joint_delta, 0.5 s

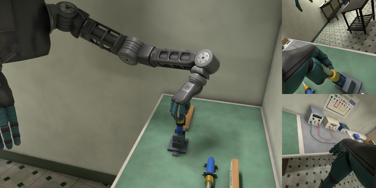R joints 83 33 -75 99 -128 85 -117, 605 -86 287, 0 0 -100, 100 0 0, 96, tips 15 -12 123, 21 106 124, 4 106 125, -13 107 122. L joints 51 42 -18 48 78 -102 -93, 583 465 136, 1 -1 -100, -11 99 -1, 0, tips 3 -52 115, 23 -57 124, 6 -57 123, -10 -43 56. Torso joints 367. Base. Camera 1217 -103 633, -76 48 -43, 53 85 0

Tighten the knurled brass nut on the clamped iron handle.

R499501500503500501503500 L492506502508501495502531t505534511i502476505m501472505r500501505 B500500500
